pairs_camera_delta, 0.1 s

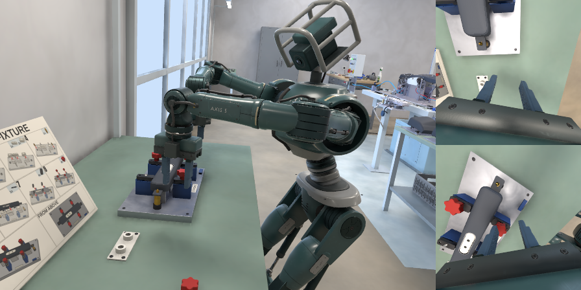R -87 -2 1224, -7 96 27, 76 -13 64, 43. L -106 93 887, -7 95 29, 95 16 -28, 48. Base. Camera 482, 7 -96 -28

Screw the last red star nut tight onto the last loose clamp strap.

R: position x=+13 y=-9 z=+36 rotation rx=+0.2 ry=-2.2 rz=-0.6 | L: position x=+4 y=+5 z=-17 rotation rx=+1.4 ry=-18.8 rz=-5.4 | base forward=+0 left=+0 turn_left=+0.0
